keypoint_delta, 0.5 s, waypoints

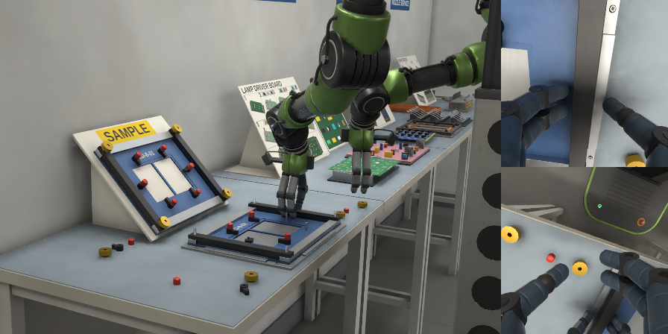R 265 386 1555, 0 100 -1, -3 -1 -100, 31, tips 0 -25 145, 12 24 147, -12 24 146. L 113 448 1540, -3 100 -7, 45 8 89, 35, tips 0 28 145, 12 -25 147, -12 -24 147. Base. Camera 468, 1 22 98, 100 -3 0

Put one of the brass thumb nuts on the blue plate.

R479519508499499504499499495t500499500i500500500m500501500 L496466498498500495502501503t500498500i500499500m500500499 B500500500
